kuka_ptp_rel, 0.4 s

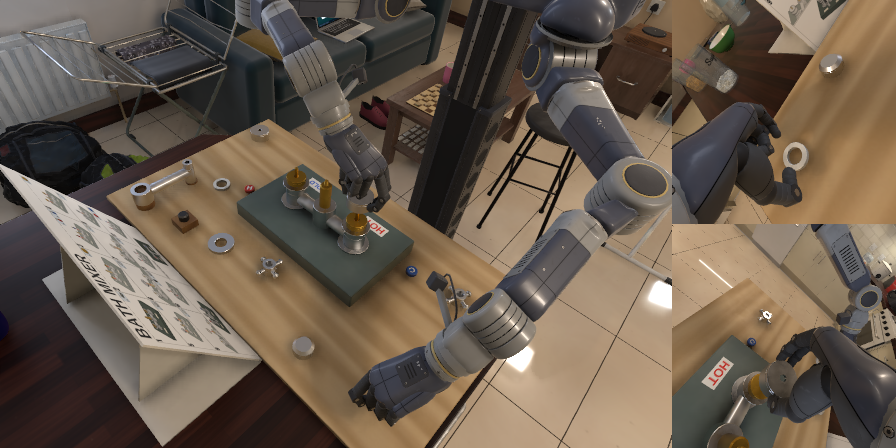R joints 15 93 -90 77 116 -60 -39, 467 85 186, 0 1 -100, -9 100 1, 43, tips 13 17 124, 24 75 125, 6 76 126, -11 43 56, -22 42 51. L joints 45 77 -95 47 107 -45 -38, 661 328 40, 1 -1 -100, -87 50 -1, 27, tips 16 -18 106, 16 -76 108, 6 -44 74, -10 -40 66, -21 -39 59. Torso joints 651. Base. Camera 938 414 713, -53 -43 -73, -68 72 7

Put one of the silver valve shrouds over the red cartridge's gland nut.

R: PTP_REL {A1 -0.16, A2 -1.98, A3 -0.91, A4 -0.20, A5 -1.56, A6 1.29, A7 -0.72}
R: GRIP(28.3)
L: GRIP(27.2)
